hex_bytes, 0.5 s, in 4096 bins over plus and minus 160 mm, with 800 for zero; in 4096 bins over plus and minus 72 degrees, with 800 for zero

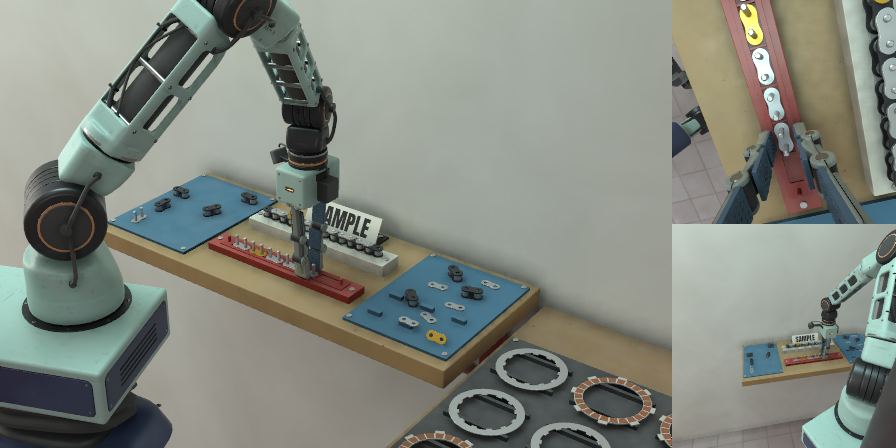R -48 929 1632, -1 100 0, 60 0 80, 25. Base. Camera 1846, 0 47 89, 100 0 0

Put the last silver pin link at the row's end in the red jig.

8298006BF7FF7FD812DDA800800800
